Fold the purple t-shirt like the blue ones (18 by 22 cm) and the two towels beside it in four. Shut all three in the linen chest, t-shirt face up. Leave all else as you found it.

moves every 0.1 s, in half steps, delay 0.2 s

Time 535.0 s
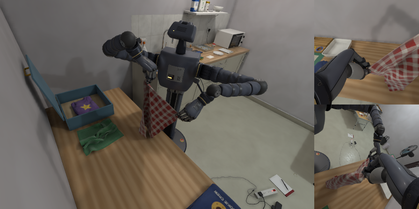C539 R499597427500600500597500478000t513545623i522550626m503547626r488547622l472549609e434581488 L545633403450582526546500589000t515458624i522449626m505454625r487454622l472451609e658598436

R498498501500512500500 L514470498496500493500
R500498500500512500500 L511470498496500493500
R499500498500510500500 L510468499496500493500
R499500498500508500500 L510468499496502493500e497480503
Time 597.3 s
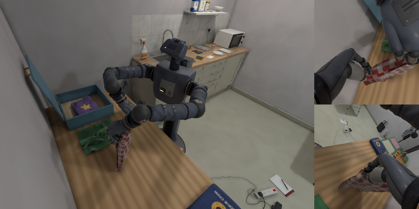C539 R480648401496600501593504465000t513544624i521547624m505554627r488547622l473549609e435619478 L469644366496600500599504485000t516463625i521451625m508450625r488453622l472451609e563614393

R529526506 L532524504
R528526505501500502500 L534526502500500503500
R530524504 L534526502
R531526502500500503500 L533526501
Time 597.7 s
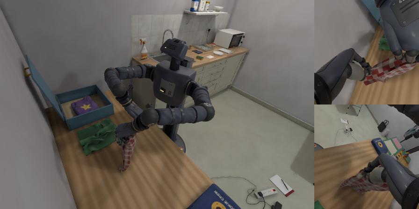C539 R487654403495600502593505465000t513544624i521547624m505554627r488547622l473549609e435620478 L476649367495600501599505485000t516463625i521451625m508450625r488453622l472451609e573616390

R530526501 L530526498501500502500
R527526498 L530528495
R527528495 L530528492
R528528492 L529528491
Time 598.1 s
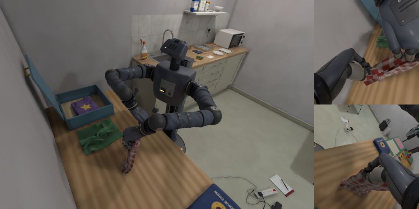C539 R493660403493600502593507465000t513544624i521547624m505554627r488547622l473549609e437622476 L483655367493600501599507485000t516463625i521451625m508450625r488453622l472451609e583620389

R528526492 L529528491e524510497
R526528491 L528528489e523508499
R526528491 L528526489
R526526491 L528528489
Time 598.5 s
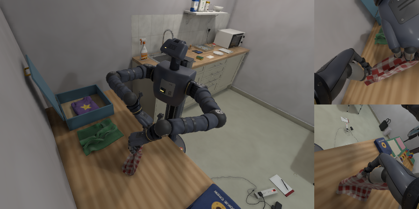C539 R500666401493600503593507465000t513544624i521547624m505554627r488548622l473549609e440626472 L491662365493600501599507485000t516463625i521451625m508450625r488453622l472451609e591624388

R526526491e515506487 L528528489
R526526491499500498500e514506488 L528528489
R525526489497500497500 L528528489500500497500
R526528491 L528528489
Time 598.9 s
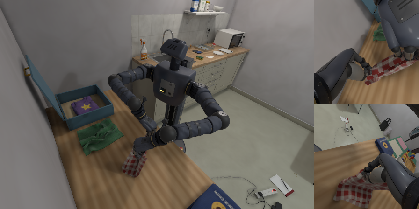C539 R505672399493600503593507465000t513544624i521547624m505554627r488548622l473549609e443628469 L496667363493600501599507485000t516463625i521451625m508450625r488453622l472451609e595626388

R523526490500500497500 L525530489
R522524492500500497500 L523526490
R519520491499500498500 L521522490499502498500
R515514495 L515514493
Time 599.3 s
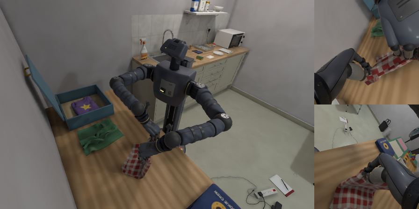C539 R512679396496600502593505465000t513544624i521547624m505554627r488548622l473549609e447632466 L503675360494600501599506485000t516463625i521451625m508450625r488453622l472451609e600630388

R509510498499500498500 L510508496
R504506499 L506504498
L502502499
hold
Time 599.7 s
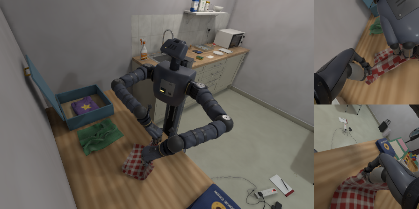C539 R514682395496600501594504465000t513544624i521547624m505554627r488548622l473549610e448634465 L506678359495600501599505484000t516463625i521451625m508450625r488453622l472451609e602632388

hold
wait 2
R506504498 L506502498
R512510495499500498500 L513508494
R520516493 L519514491
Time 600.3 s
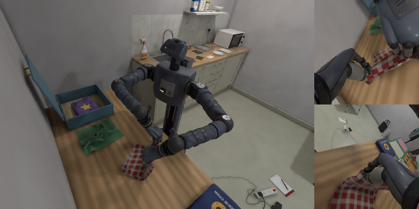C539 R515682395496600501594504465000t513544624i521547624m505554627r488548622l473549610e448634465 L506678358495600501599505484000t516463625i521451625m508450625r488453622l472451609e602632388

R526522491500500497500 L521520490500500497500
R523528490499500496500 L518524490e507502502
R518532490 L513526491
R512534492498502494500e506518498 L506528495500500497500
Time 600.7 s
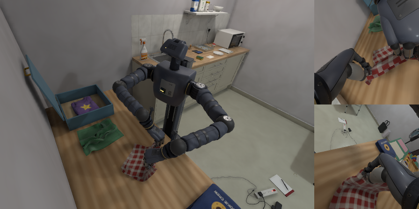C539 R519685393498600501594502465000t513544624i521547624m505554627r488548622l473549610e451636463 L510681357496600501599504484000t516463625i521451625m508450625r488453622l472451609e604633389

R508534493496502490500 L499530498499500496500
R502534496495500488500 L490532501498500491500
R497534500494500487500 L483530502496500490500
R485524505494500487500 L473522505498500491500
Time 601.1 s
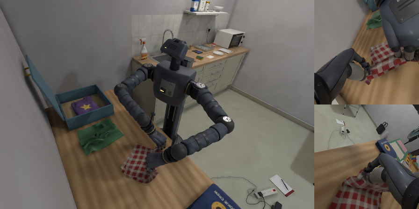C539 R522693391503600499593497464000t513544624i521547624m505554627r488548622l473549610e453641462 L512687356498600501599502484000t516463625i521451625m508450625r488453622l472451609e603634389

R477514507495500488500 L465512509499500493500
R472508508498500491500 L462506511499500496500
R472506508498500491500 L464506513499500496500
R472508508496500493500 L465510512499500496500
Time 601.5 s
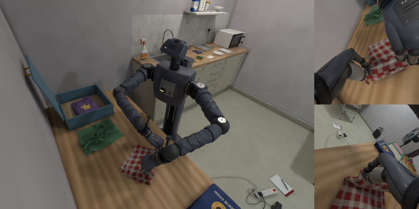C539 R519698392513599495593486465000t513544624i521547624m505554627r488548622l473549610e447650467 L505693357505600499599495484000t516463625i521451625m508450625r488453622l472451609e594635387

R471510509496500493500 L465512512499500496500
R471514509498500491500 L465514512498500494500e462496499
R472514508498500491500 L467516510498500494500e459496501
R472514508498500494500e483516520 L467516510499500496500e460500503
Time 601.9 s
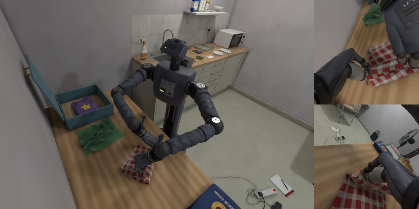C539 R514700393518598493592481465000t513544624i521547624m505554627r488547622l473549610e444654471 L498695359508600499598492484000t516463625i521451625m508450625r488453622l472451609e588635387

R474514509498500494500e484514519 L467518510499500496500
R472516508496500493500e486518520 L468516509499500496500
R474518509498500491500 L468520509499500496500
R474514507498500491500 L468522509499500496500
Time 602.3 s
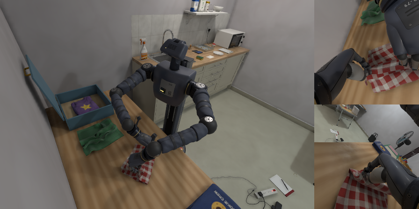C539 R508703395523597491590475465000t513544624i521547624m505554627r488547622l473549610e440658476 L491698361512599498598488484000t516463625i521450625m508450625r488453622l472451609e579635387

R474516507496500493500 L469524511499500496500
R474518507498500494500 L471524509499500496500
R475518508498500494500 L472524508499500496500
R474516509498500494500 L472524508499500496500
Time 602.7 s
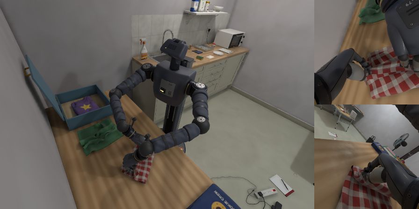C539 R502707396529595489589468466000t513544624i521547624m505554627r488547622l473549610e438663480 L484703363516599497597484484000t516463625i521450625m508450625r488453622l472451609e571637388

R474516509498500494500 L472524508499500496500
R478516508498500494500 L475522508
R480514507499500496500 L480520507499500498500
R484512506500500497500 L484514506
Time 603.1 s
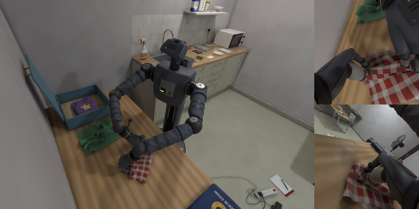C539 R496711398534593487587463467000t513544624i521547624m505554627r488547622l473549610e436668485 L477709365519598497597480484000t516463625i521450625m508450625r488453622l472451609e561641391

R490508504 L490508504
L494504502
hold
hold
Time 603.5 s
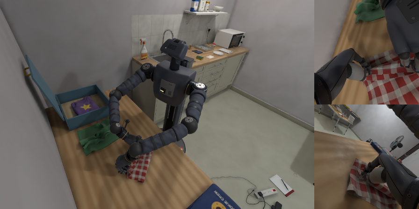C539 R493713399536592486586461467000t513544624i521547624m505554627r488547622l473549610e436670487 L474712366520598497597480485000t516463625i521450625m508450625r488453622l472451609e558643392

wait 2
R496502501499500498500t508540476i497480489 L498502501502500499500t505458475
R493502504t506528485i498488494m499489494r499504500l499504500 L494504502t503468484i498515492m497505496r499495501l499496501
R487502506500500500500t503503497i500505500m499502497r499513500l498514501 L488504505t500490495i500496499m496493499r499489501l499488501
R482502507501500502500t502485501i500518502m499511499r500516500l498517500 L487504506t499508499i499490499m498487500r500484501l499485501
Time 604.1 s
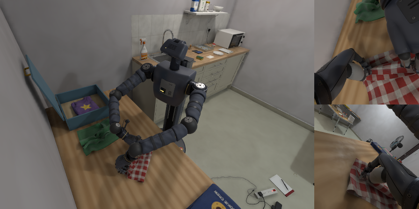C539 R493713399536592486586461467000t513544624i521547624m505554627r488547622l473549610e436670487 L474713366520598497597480485000t516463624i521450625m508450625r488453622l472451609e557643393

R481502506501500504500t502481501i499518501m501510498r501511500l500514500 L487504506500500503500t499512501i499484500m498485501r501489499l501485499
R483502504501500504500t502482502m500509500r501509500l501507499e491486502 L487504503t499515502i499485500m499488501r501491499l501491499
R484502506502500506500t500493501i499505500m500503500l501503499 L489502502500500503500t500507501i500492501m499495501
R482502507502500506500t500499500r500503500 L488500505501500504500i500499500
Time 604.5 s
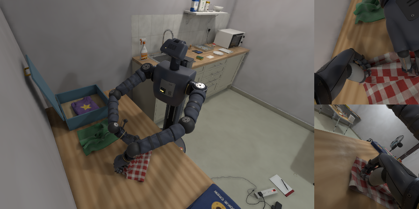C539 R489714401535593486587462467012t515534624i522560626m504563625r487562622l471565610e434670488 L471714367520598497597480484011t515466623i521441625m505438625r487439622l472436610e555644394

R482502507502500506500 L487500506501500504500t500499500m500501500
R484500506502500506500 L487502506501500504500
R484500506502500506500 L488502505501500504500
R484500506502500506500 L490502504500498503500
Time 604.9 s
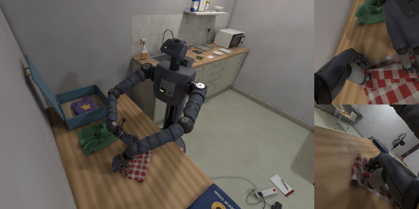C539 R484714402531594488588467466023t515528624i521566626m504566625r488566622l472568609e432667489 L468714368517599498597483484024t515473624i521434625m504433625r488434621l472432609e553646395

R483500504502500506500 L488500505500498503500
R481500506502500506500 L487500506500500506500
R482500507502500506500 L487500503e491496502
R484498506502500506500 L487500503501500504500
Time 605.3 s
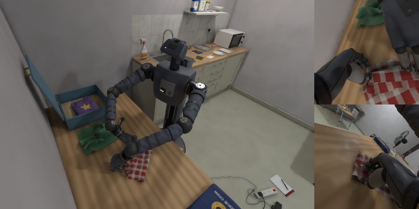C539 R480714403526596490590472466023t515528624i521566626m504566625r488566622l472568609e431665490 L465714369514599498598486485024t515472624i521434625m504434625r488434621l472432609e552646395

R484498506502500506500 L485498505
R484498506502500506500 L487498506500500503500
R484498506502500506500 L488498505501500504500
R481498506502500506500 L488498505501500504500
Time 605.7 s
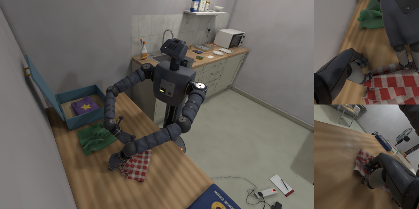C539 R477714405522597492591476465023t515528624i521566626m504566625r488566622l472568609e429663491 L462714370511599499598489485024t515472624i521434625m504434625r488434621l472432609e550646396

R481498506502500506500 L487498506501500504500
R484494506502500509500 L487494506500500506500
R488490505502498509500 L490490504
R493484504504500507500 L493484501
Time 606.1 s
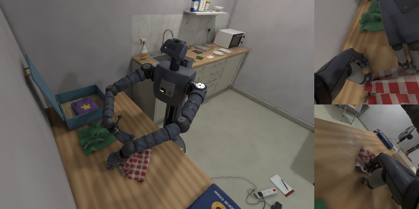C539 R472714406517598493592481465023t515528624i521566626m504566625r488566622l472568609e428661492 L459714372508600499599492485024t515472624i521434625m504434625r488434621l472432609e549647397

R496484501504500507500 L494482502501500502500
R496482501504500507500e496476495 L496482501
R498482501502500506500e495476497 L498484501
R500484500501500504500 L500484500
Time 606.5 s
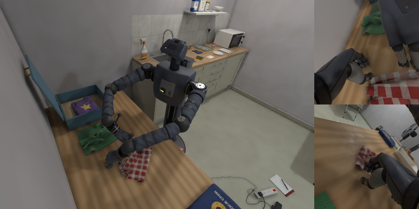C539 R470711407511599496593488465023t515528624i521566626m504566625r488566622l472568609e427657491 L457711372506600499599494485024t515472624i521434625m504434625r488434621l472432609e549645397

R500488500 L500488500498500501500
R500492500 L500492500
R500496500501500502500
L500498500
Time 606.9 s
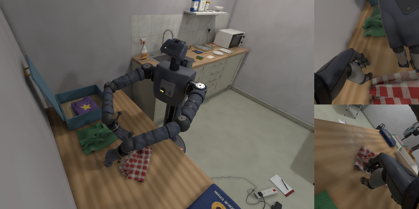C539 R470708407509600497593491465023t515528624i521566626m504566625r488566622l472568609e426655490 L457708372505600499599495485024t515472624i521434625m504434625r488434621l472432609e550644396

hold
hold
R507492499 L507492499
R513482497500500503500 L513482497501500502500
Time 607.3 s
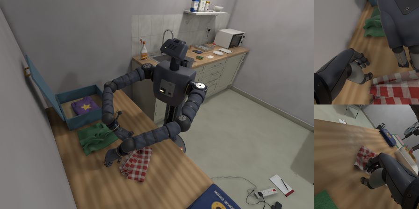C539 R470707407508600497593492464023t515528624i521566626m504566625r488566622l472568609e427654490 L457707372505600499599495485024t515472624i521434625m504434625r488434621l472432609e550644396

R523472493501500504500 L525472492
R529466491501500504500 L532468491
R533468490502500506500 L536468487501500502500
R535474488502500506500 L539472487501500504500e544480480
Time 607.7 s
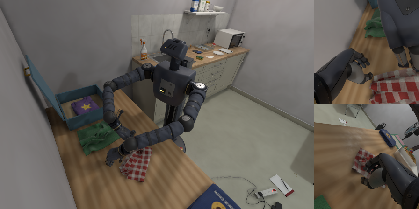C539 R474702405506600498593494464023t515528624i521566626m504566625r488566622l472568609e427651488 L462702371505600499599495485024t515472624i521434625m504434625r488434621l472432609e556641393

R538478486502500506500 L544478486501500504500
R539482487502500506500 L547482483501500504500
R541486486501500504500 L547486483501500504500
R539488487501500504500 L545490485501500504500
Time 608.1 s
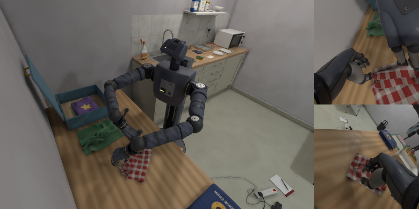C539 R482697403501600500593499464023t515528624i521566626m504566625r488566622l472568609e431647482 L471697367501600500599499485024t515472624i521434625m504434625r488434621l472432609e567638389

R535492488501500504500e517480477 L541494486501502504500
R531494489501500504500e519486476 L535496488501502504500
R523498493e514492483 L528496492501500504500
R515500495501500502500e511498488 L519498494
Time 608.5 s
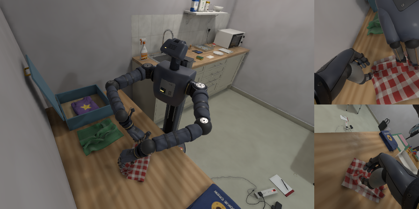C539 R490695400497600501593503464023t515528624i521566626m504566625r488566622l472568609e435644477 L480695364498600500599502484024t515472624i521434625m504434625r488434621l472432609e577638388

R507498496e506498495 L509500498
R503500500 L502500499
hold
hold
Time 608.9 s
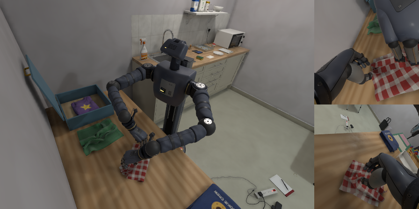C539 R492695399497600502593504464023t515528624i521566626m504566625r488566622l472568609e437643475 L483695363496600501599504484024t515472624i521434625m504434625r488434621l472432609e580638387

R500502500t500496500i500504500m500504500r500504500l501505500 L506502498500500503500t500496500i500503500m500504500r500504500l500504500
R502506496499500498500t500494500i500506500m500505500r500506500l501506500 L512506492501500504500t500495500i500509500m500505500r500505500l500505500
R503510495 L518512487501500507500t500495500i500504500m500505500l500505500
R506512495499500498500 L521516484501500510500t500495500i500505500m500505500r500505500l500505500
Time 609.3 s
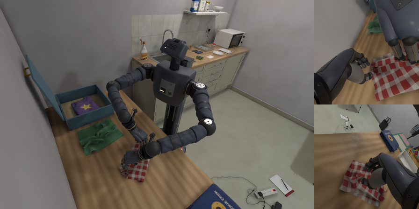C539 R492695399497600501593503464026t515526624i521567626m504568625r488568622l472570609e436644475 L483695363495600501599505484020t515471624i521436625m504436625r488436621l472434609e581639387

R506516495m500501500 L524518485502500511500t500496500i500503500m500505500r500504500l500504500
R505518496499500498500 L522520486502500511500t501491497i499506499m500502499
R503520495 L518524487502500511500t500498500i500502500m500502500
R503522495500500497500 L514526488503500513500t501490497i500505498m500503499e520522504
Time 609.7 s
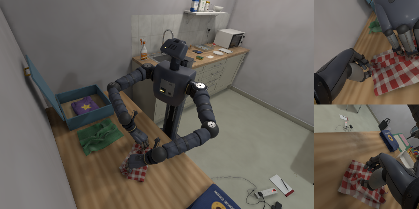C539 R494699398498600501593502464034t515522624i521571626m504571625r488572622l473574609e438646475 L488700359487599502598513485006t515463624i521443625m504442625r488442621l472440609e587645387

R503524497500500497500 L509530492503500513500t499502502i500499501m500501501
R502526499499500498500 L506532498502500511500t500494498i500504499m500502499
R500526500 L503532500501500510500t499505502i500498501m500499501
R501526502 L502530499501500510500
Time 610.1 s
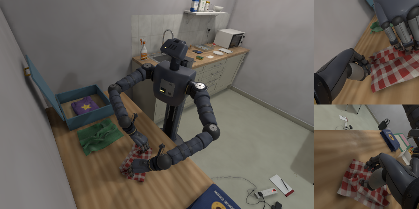C539 R494704397500600500593500464034t515522624i521571626m504572625r488572622l473574609e439649474 L490705358478598504596522485000t515459624i521445625m504444625r488442621l472440609e590649388

R503522500 L500528500502500509500t500505501
R502520499 L499526498501500507500
R500516500 L499520498501500504500i500499500
R500510503 L500512500500500503500
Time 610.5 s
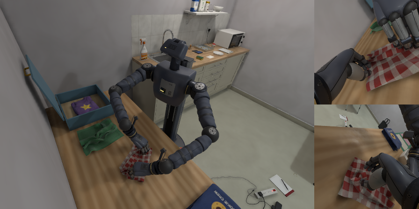C539 R495710397500600500593500464034t515522624i521571626m504572625r488572622l473574609e440653474 L490712357471596505594530485005t515463624i521444625m504443626r488442621l472440609e591657390

hold
R500500500
L500500500
hold
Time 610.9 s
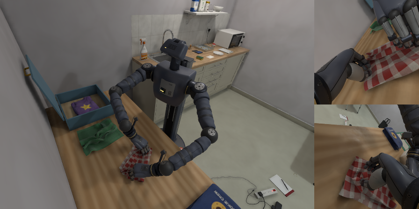C539 R495711397500600500593500464034t515522624i521571626m504572625r488572622l473574609e440654474 L490714357470595504594531485006t515463624i521443625m504443626r488442621l472440609e591659390

Rt500501500i500497500m500498500r500498500l500498500
Rt500505500i500493500m500495500r500495500l500495500
Rm500495500r500495500
Ri500493499m500495500r500495500l500495500
Rt500504500i500493499m500495500r500495500l500496500
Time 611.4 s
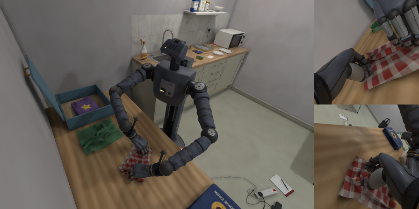C539 R495711397500600500593500464028t515524624i521567626m504568625r488569622l473570609e440654474 L490714357470595505594531485006t515463624i521443625m504443626r488442621l472440609e591659390

Ri500494500m500495500r500495500l500496500
Rt500504500i500496500m500495500r500494500l500496500
Rt500504500i500496500m500495500r500494500l500496500
Rt500504500i500495500m500495500r500494500l500496500
